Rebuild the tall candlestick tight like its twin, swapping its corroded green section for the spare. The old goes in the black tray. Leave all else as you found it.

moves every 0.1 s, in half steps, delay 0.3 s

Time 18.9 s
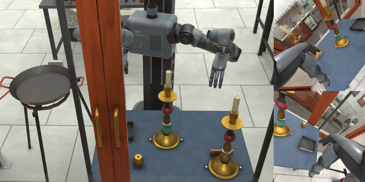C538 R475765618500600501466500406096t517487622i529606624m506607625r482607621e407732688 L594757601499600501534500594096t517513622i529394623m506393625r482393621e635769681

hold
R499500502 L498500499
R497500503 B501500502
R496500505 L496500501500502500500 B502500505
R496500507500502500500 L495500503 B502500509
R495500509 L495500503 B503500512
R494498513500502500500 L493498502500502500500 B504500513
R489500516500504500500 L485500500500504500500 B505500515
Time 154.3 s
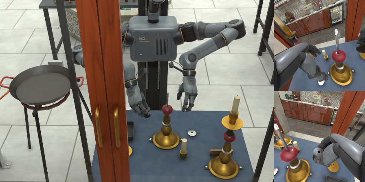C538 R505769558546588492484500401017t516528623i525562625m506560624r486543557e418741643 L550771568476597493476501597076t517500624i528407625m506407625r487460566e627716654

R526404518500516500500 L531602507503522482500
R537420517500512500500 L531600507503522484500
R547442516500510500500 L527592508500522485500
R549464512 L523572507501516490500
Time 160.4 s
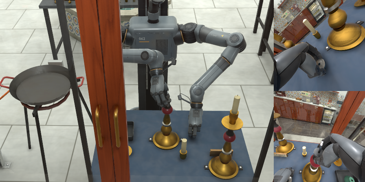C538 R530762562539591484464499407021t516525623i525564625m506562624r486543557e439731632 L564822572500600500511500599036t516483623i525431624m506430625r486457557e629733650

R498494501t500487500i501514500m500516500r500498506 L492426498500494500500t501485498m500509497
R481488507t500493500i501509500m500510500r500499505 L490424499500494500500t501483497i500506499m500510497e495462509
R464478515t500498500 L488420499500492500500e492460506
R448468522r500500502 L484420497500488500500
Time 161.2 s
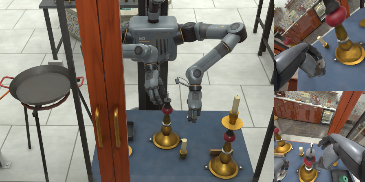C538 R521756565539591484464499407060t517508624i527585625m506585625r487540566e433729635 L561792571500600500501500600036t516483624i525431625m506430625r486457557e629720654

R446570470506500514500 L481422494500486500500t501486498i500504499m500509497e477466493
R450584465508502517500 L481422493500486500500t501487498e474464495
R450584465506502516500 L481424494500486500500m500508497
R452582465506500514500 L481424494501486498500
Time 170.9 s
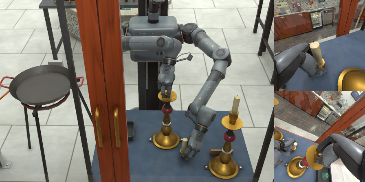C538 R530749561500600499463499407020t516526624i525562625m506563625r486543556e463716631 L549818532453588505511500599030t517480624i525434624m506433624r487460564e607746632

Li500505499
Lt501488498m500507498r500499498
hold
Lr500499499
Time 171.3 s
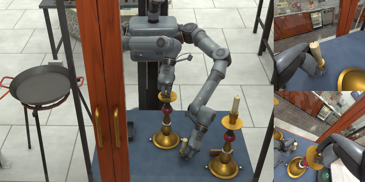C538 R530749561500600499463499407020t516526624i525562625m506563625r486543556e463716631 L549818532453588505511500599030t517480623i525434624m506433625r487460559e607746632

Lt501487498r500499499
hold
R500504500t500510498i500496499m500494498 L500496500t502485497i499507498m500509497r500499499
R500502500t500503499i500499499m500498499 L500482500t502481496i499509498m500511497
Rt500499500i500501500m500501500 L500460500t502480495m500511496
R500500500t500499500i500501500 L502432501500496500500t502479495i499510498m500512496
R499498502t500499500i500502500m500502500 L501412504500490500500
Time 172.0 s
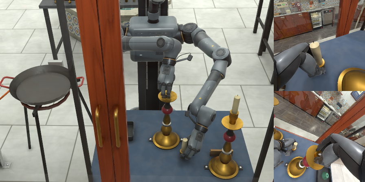C538 R530749561500600499463499407020t516526624i525562625m506563625r486543556e463716631 L549818532453588505511500599029t517480624i525435624m506433625r487458557e607746632

R499496502t500498500i500503500m500503500 L506404508500480500500i499510497e522432517
R497492503t500495500i501507500m500507500r500499502 L507404510500472500500e521430521
R483486508t501492500i501512500m500510500r500499505e484500499 L507412512500468500500e520440525
R467478513t501495500i501509500m500507500r500499505e468498503 L506424514502466501500e517456522
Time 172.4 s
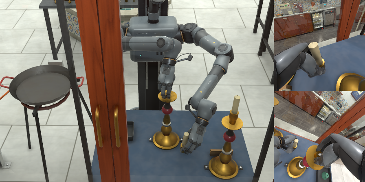C538 R530749561500600500463500407023t516524624i525563625m506565625r486543556e463716631 L549808532453588504508500600028t517479623i525435625m506434625r486458557e611738634

R451468519t500499500r500499505e454492507 L507432512502464501500e513466518
R441464523r500499505 L507436512500464500500e510472515
R434468520501498498500r500499505 L507436512499464502500e506472514
R428482517501496498500 L506438514499466502500e501472511
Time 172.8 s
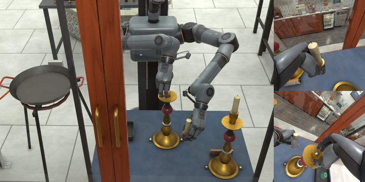C538 R527746563500600499463499407040t517517624i526574625m506574625r487542560e460716631 L551787534454588492484500599028t517480624i525435625m506434625r486458556e615725639

R418504503500492494500 L504436516500466500500e497470510
R411524491498490491500 L499440516502466501500e490468505
R404538487497488489500 L497442518502464501500e487472502
R404540485498488487500 L493444523500464500500e484474499
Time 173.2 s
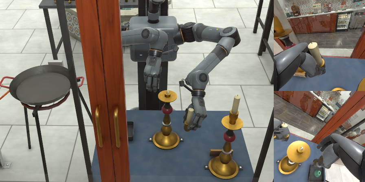C538 R513740567501600499465500406040t517518624i526575625m506575625r487541566e446715634 L553773536457588480458501591028t517480624i525435625m506434625r486458556e617719643

R406540485498488487500 L490444526501464498500e480472498
R408538486497488489500 L488446528502464499500e472470496
R406540485497488489500 L483450530502464501500e470470495
R406542485497488489500 L480454534500466500500
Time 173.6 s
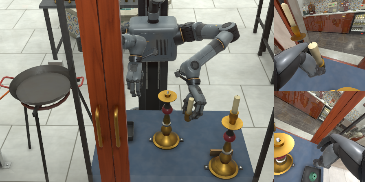C538 R494747564509600498473501404040t517518624i526575625m506575625r487541567e426722641 L553760540464588469436500577028t517480624i525435625m506434625r486458556e615713644

R412538487497488489500 L475456536500466500500
R420534487497488489500 L472458540502464501500
R439526488496492491500 L469460543502464499500
R458518494498496493500 L466462544502466499500
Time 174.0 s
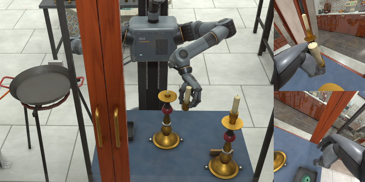C538 R474756561518598497482501402040t517518624i526575625m506575625r487541567e411730652 L550749546473588461418500557028t517480624i525435625m506434625r486458556e609707643

R480508496499498498500 L463462548502466501500
R496502499 L460462551502466501500e442470498
L457464556502470501500e440464506
L454470559502478501500e446458515
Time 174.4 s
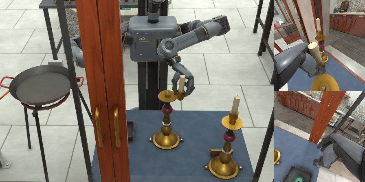C538 R461761558525597497488500401040t517518624i526575625m506575625r487541567e405734659 L544741554483588456407500536028t517480624i525435625m506434625r486458556e600702641

L460478551502486499500e456458523
L473486536e471466523
L489494518e485480514
L498500506
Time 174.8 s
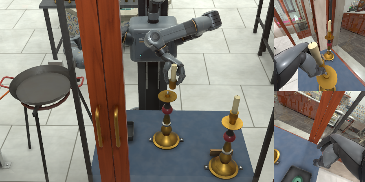C538 R460762558525597497489500401040t517518624i526575625m506575625r487541567e405735659 L535733567494588453401500512028t517480624i525435625m506434625r486458556e588694642

hold
hold
hold
hold
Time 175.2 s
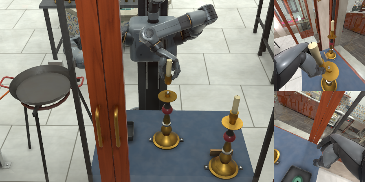C538 R460762558525597497489499401040t517518624i526575625m506575625r487541567e405734659 L531731571496588453400500509028t517480624i525435625m506434625r486458556e584689645

L500498500
L500498494
L497498480e484492506
L496502470e476490503
L495504465e477502493
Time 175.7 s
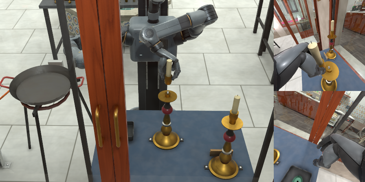C538 R460762558525597497489499401040t517518624i526575625m506575625r487541567e405734659 L531731571496588454400500509028t517480624i525435625m506434625r486458556e584689645

L499508468e484510489
L499516481
L500518492
L500518500498500501500
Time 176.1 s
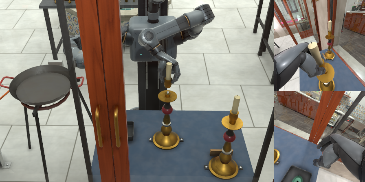C538 R460762558525597497489499401040t517518624i526575625m506575625r487541567e405734659 L531732565496589454400500509028t517480624i525435625m506434625r486458556e580689645

L499518502
L499518502
L500516500
hold
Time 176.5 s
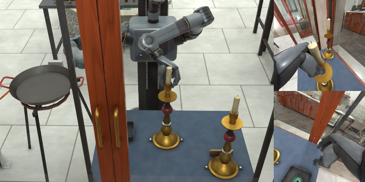C538 R460762558525597497489499401040t517518624i526575625m506575625r487541567e405734659 L530736563495588453400500509028t517480624i525435625m506434625r486458556e579691643

hold
hold
L501504502502512501500t501475494i499511497m500513495
L501504502502530501500t502470491i499513495m500515493
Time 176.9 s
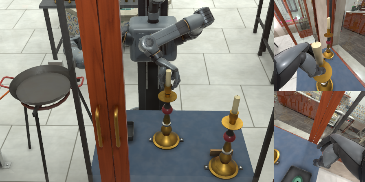C538 R460762558525597497489500401040t517518624i526575625m506575625r487541567e405734659 L531738562496588453400500509028t518480624i525435625m506434625r486458556e579692643

L504504499500564500500i499514495e581496522
L506504495500596500500
L506504495502612501500t502469490m500516493
L504504495502614501500e618538538
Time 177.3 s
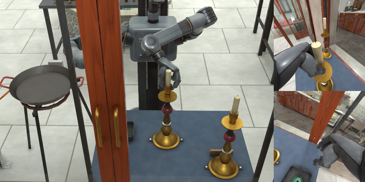C538 R460762558525597497489500401040t517518624i526575625m506575625r487541567e405734659 L531738562489588454403500525028t518479624i525435624m506434624r486458556e583691643

L502504494499608502500t501470491m500516494
L499504496499600502500t501471491m500515494
L499504496500594500500t501472492i499513496
L497504495498590499500t501474493m500514495
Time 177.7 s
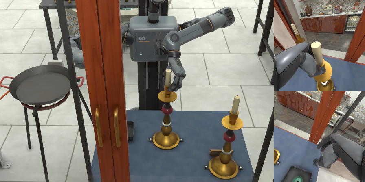C538 R460762558525597497489499401040t517518624i526575625m506575625r487541567e405734659 L530738561460589477450500587028t518479624i525435624m506434624r486458556e608696650

L495502496498586501500t500475494i499512497e507566460
L493500496500590500500t500476494i499511497m500513495e486594433
L495500496502596501500e454592420
L494498498501592502500t502477494i499510497m500513495
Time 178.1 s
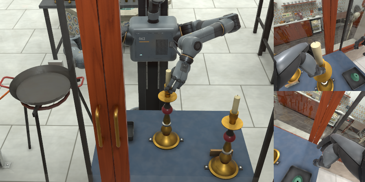C538 R460762558525597497489499401040t517518624i526575625m506575625r487541567e405734659 L530738561454589507516500599028t517479624i525435624m506434624r486458556e617704651

L494496498499580502500t502478494
L494492498498572499500e390518449
L496492501498558499500t502475494i499511497e393508461
L498494501500532500500t502474493i499512496m500514494e432500482
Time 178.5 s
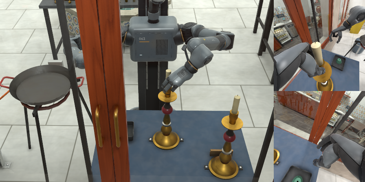C538 R460762558525597497489499401040t517518624i526575625m506575625r487541567e405734659 L529738561468588535574500567028t516479624i525435625m506434625r486458556e608721636

hold
hold
Lt503473493
Lt502483497i500507498m500508497
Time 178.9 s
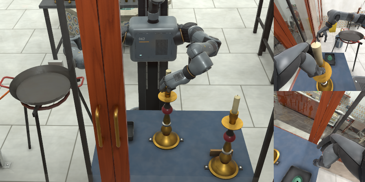C538 R460762558525597497489500401040t517518624i526575625m506575625r487541567e405734659 L529738562482588544592500538028t516480624i525436625m506434625r486458556e589724628

L499494502500496500500t500497500i500501500m500502500
L501494502500494500500t500501500i500499500m500499500
L501496502500490500500t500501500i500498500m500499500
L502498501500478500500t501501499m500498499
L506500502500454500500t501502500i500498500m500498500
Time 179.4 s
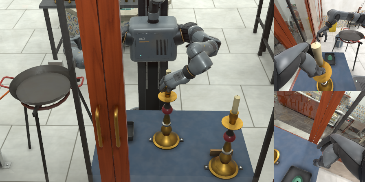C538 R460762558525597497489500401040t517518624i526575625m506575625r487541567e405734659 L529738562482588544592500539029t516480624i525436625m506434625r486458556e589724628

L507502504500434500500t501504500i501491500m500493500r500501503
L507502506500420500500t501503500r500502506e604488557
L505500506499410502500t500499500r500502506
L502502509499406502500t500496500r500501506
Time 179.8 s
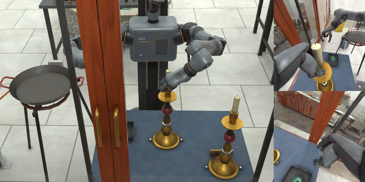C538 R459762558525597497489500401040t517518624i526575625m506575625r487541567e405734659 L529737562474588539583500556035t516483624i525433625m506431625r486458556e599725631

L499502510500408500500r500500504
L500502508500406500500r500500503
L500502508499402502500
L498500508499400502500e465468486
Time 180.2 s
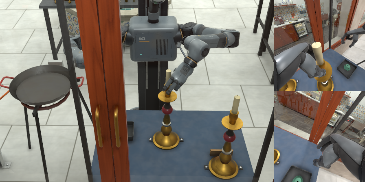C538 R460762558525597497489499401040t517518624i526575625m506575625r487541567e405734659 L530738562456588515532500595042t517484624i526425625m506425625r487460563e618721643

L496500507500398500500e437464467
L494500507500396500500e413466456
L493500504500398500500e395472453
L491500504502398499500e377472458
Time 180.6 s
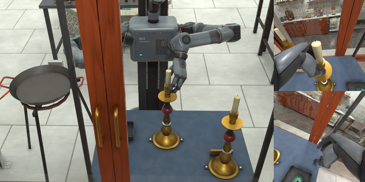C538 R460762558525597497489500401040t517518624i526575625m506575625r487541567e405734659 L530738562456588482462500593040t517482624i526425625m506425625r487460566e617714645

L491502504502398499500e361454476
L490502505502412499500e372448496
L494496505501452498500e426468504
hold
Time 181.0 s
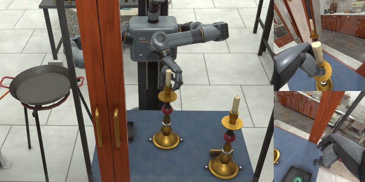C538 R460762558525597497489499401040t517518624i526575625m506575625r487541567e405735659 L530738562475588459413499550040t517482624i526425625m506425625r487460566e597708636

hold
hold
hold
hold
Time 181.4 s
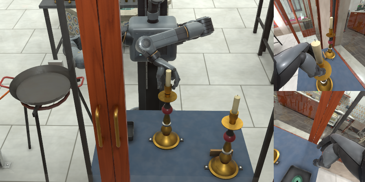C538 R459762558525597497489499401040t517518624i526575625m506575625r487541567e405734659 L529738563499588453400500502040t517482624i526425625m506425625r487460566e580701636

L498500501
hold
L500500500
hold
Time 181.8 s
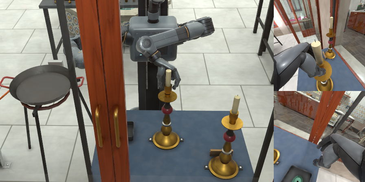C538 R460762558525597497489499401040t517518624i526575625m506575625r487541567e405734659 L529738563499588453400500502040t517482624i526425625m506425625r487460566e580701636

hold
L500500500500504500500t500498500i500502500m500502500
L500500500500508500500t500492500i499508500m500508500e504486509
L502500501500510500500t500495500i499506500m500505500e507482512
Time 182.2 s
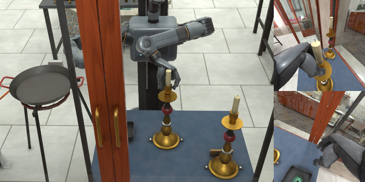C538 R460762558525597497489499401040t517518624i526575625m506575625r487541567e405734659 L529738563499588453400500503040t517482624i526425625m506425625r487460566e580701636

L502498501500518500500t501491498i500504499m500504498r500500499e521484514
L502500499500556500500t502480494i499508497m500509496r500500497
L507500498500596500500t503469489i499515495m500515494
L509498498499614502500t503470489i499516496m500517494r500500497
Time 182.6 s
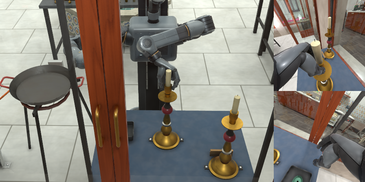C538 R460762558525597497489500401040t517518624i526575625m506575625r487541567e405734659 L529738563497588453400500506032t517478624i526429625m506429625r487460566e581699637

L507498496499616502500t504469488i499518495m500519493r500500497
L506498495500614500500t504468488r500500497
L502500494500608500500r500500497e572536533
L500498494499602502500m500518494r500500497
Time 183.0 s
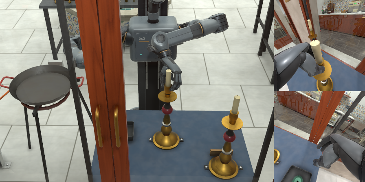C538 R460762558525597497489499401040t517518624i526575625m506575625r487541567e405734659 L529739563471588464422500562028t517474623i526430624m506429624r487460563e602701643

L500498494499594502500
L498498493498590501500e498548470
L496496493498590499500r500499499e476572445
L493496494498592499500e448586427
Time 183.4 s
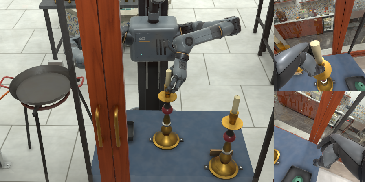C538 R460762558525597497489499401040t517518624i526575625m506575625r487541567e405734659 L530739563454589497491499600027t517474623i526431624m506429624r487460559e619709650

L493498494499588502500e426562431
L495498494499578502500t504467487m500517494r500499499
L493496496500570500500
L492496498501562498500i499515495m500515494r500499499
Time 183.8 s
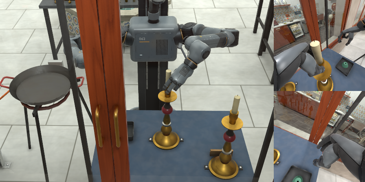C538 R460762558525597497489499401040t517518624i526575625m506575625r487541567e405735659 L530739562462589526555500583027t517475623i525432624m506430624r487459558e614722639

L494496500500538500500
Lt502468488i499514496r500499500
hold
Lt503467487
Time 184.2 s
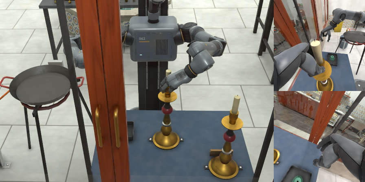C538 R460762558525597497489499401040t517518624i526575625m506575625r487541567e405734659 L530739562479588542590500544028t517475623i525432624m506431624r487458557e593725629

Lt502476492i499510497m500511496
L496496501501498498500t500493498i500503499m500503499
L498496501501494498500t500501500i500499500m500499500
L498496501499490498500t500501500i500498500
L499498502501482498500t501500500i500498500m500498500
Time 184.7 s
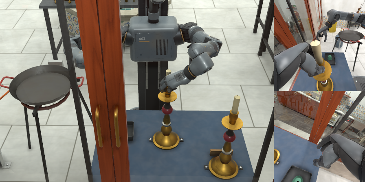C538 R460762558525597497489499401040t517518624i526575625m506575625r487541567e405734659 L530739562481588543592501539028t517476623i525432624m506431624r486457557e590725628

L503500503501458498500t501500500i500497500m500497500
L505500504500436500500t501504500i500495500m500495500r500501502e602502542
L505502506500422500500i500497500m500497500r500501505
L504502507500412500500t500502500i500498500r500501505
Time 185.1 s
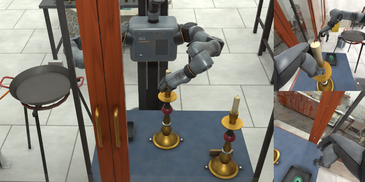C538 R460762558525597497489500401040t517518624i526575625m506575625r487541567e405734659 L529738562478588542589500546034t516480624i526430624m506430624r486457557e594725629

L502502509499408502500t500499500r500501505
L499500510499408502500r500501505
L497500510499408502500r500501504
L496500507500404500500
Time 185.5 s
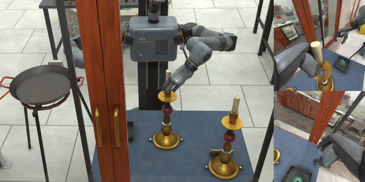C538 R460762558525597497489500401040t517518624i526575625m506575625r487541567e405735659 L530738562463589528559499581041t517483624i526426624m506425624r487458560e615724639

L494500507502400501500e465464486
L494498505500398500500
L494498505500396500500
L493500504500398500500e399470454
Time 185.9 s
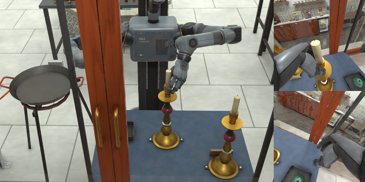C538 R460762558525597497489500401040t517518624i526575625m506575625r487541567e405735659 L530739563453588497493500600040t517482624i526426624m506425624r487460566e620717646

L493500504501398498500
L491500504502396499500e366458474
L491500504502406499500e366444494
L494496505501444498500e415460505
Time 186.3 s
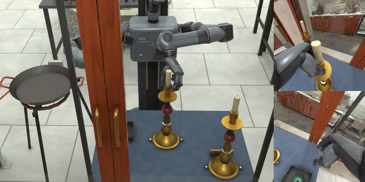C538 R460762558525597497489499401040t517518624i526575625m506575625r487541567e405734659 L530739563470588463421499561040t517482624i526426624m506425624r487460566e604710638

L499496504
Li500499500
hold
L498500501501500498500
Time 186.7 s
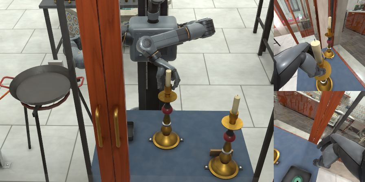C538 R459762558525597497489500401040t517518624i526575625m506575625r487541567e405734659 L529738563498588453400500503040t517482624i526425624m506425624r487460566e580702635

L498500501
L500500500500502500500t499494500i500505500m500506500
L502500499500506500500t499489500i499511500m500511500e507492506
L502500501500510500500t500496500i500505500m500504500e509486511
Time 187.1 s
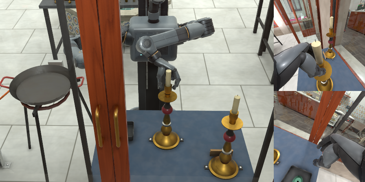C538 R460762558525597497489499401040t517518624i526575625m506575625r487541567e405734659 L529738563499588453400500502040t517482624i526425624m506425624r487460566e580701635

L499500502500514500500t501493499i500500499m500501499r500500499e513484512
L501500498500540500500t502479493i500506498m500507496r500500497
L505500497500582500500t503467487i499513496m500513494
L509500496499610502500t503470488i499515496m500516494r500500497
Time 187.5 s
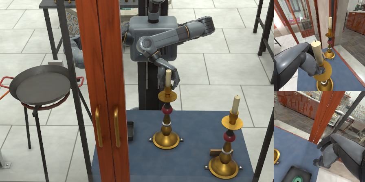C538 R460762558525597497489499401040t517518624i526575625m506575625r487541567e405734659 L530738563497588453400500506031t517477624i526430625m506430625r487460566e581700636

L510500495499618502500t504470488i499518495m500520493r500500497
L506500493500616500500m500519494
L504500493500612500500t504469488i499517496r500500497e584538539
L502500494499606502500t504468488i499516496e554530528
